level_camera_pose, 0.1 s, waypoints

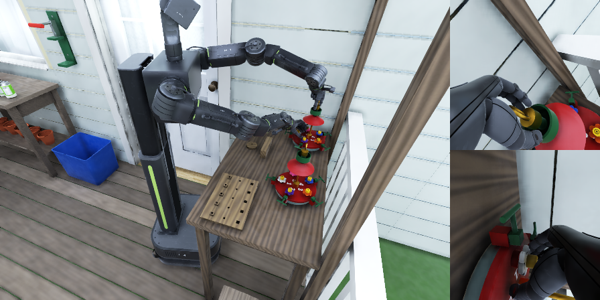R 413 725 1047, 69 70 -18, 30 -5 95, 44, tips 9 13 104, 14 69 105, 3 69 105, -10 70 102, -23 71 92. L 449 541 1029, 0 100 0, -59 0 -81, 36, tips 12 -15 104, 20 -63 105, 6 -64 105, -8 -34 55, -18 -33 50. Base. Camera 774, 0 62 78, 100 0 0
R603681512569570482530495595044t500500500i500500500m500500500r500500500l500500500 L612635507500600500441500419036t500500500i500500500m500500500r500500500l500500500 B500500500

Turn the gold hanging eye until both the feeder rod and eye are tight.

R603683511568571481530496595046t504498500i504500501l500501500 L613636507500600500442500418027t500494500i500505500m500507500
